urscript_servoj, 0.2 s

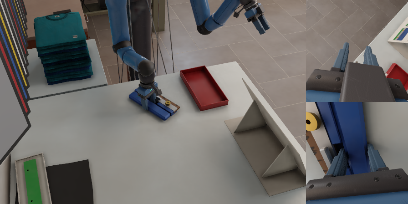R joints 5 0 112 1 -108 158, 437 -241 23, 6 2 -100, 31 -95 0, 48. L joints 20 16 138 0 -109 0, 515 374 299, 66 24 -71, 34 -94 0, 37. Torso joints 624. Camera 1445 -810 1186, -61 36 -70, 51 86 0
servoj([0.0858, -0.0061, 1.9517, 0.0243, -1.8852, 2.7539]) # right
rq_move(126) # right
servoj([0.3473, 0.2734, 2.4145, -0.0055, -1.9064, -0.0002]) # left
rq_move(154) # left
set_torso([0.624])

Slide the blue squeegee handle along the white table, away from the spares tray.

servoj([0.0857, -0.0054, 1.9497, 0.0242, -1.8837, 2.7539]) # right
rq_move(91) # right
servoj([0.3473, 0.2738, 2.4136, -0.0053, -1.9062, -0.0002]) # left
